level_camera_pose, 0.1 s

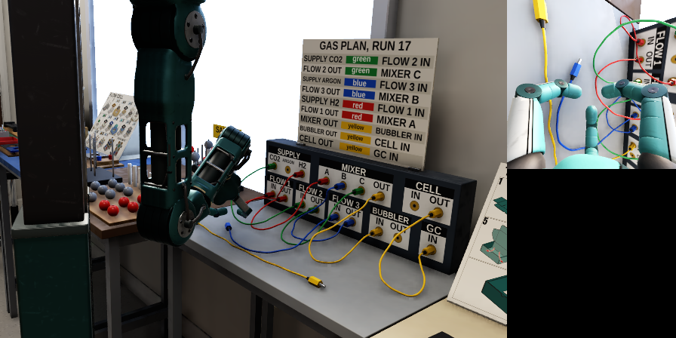R -37 386 1221, 28 72 63, 90 -43 9, 33, tips 0 -25 136, 22 13 136, -21 12 136. Base. Camera 456, 1 22 98, 100 -3 0
R491597555528572563590457509033t500500500i500500500m500500500 B500500500

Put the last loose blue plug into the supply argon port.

R487599557518576562594467513033i499499500
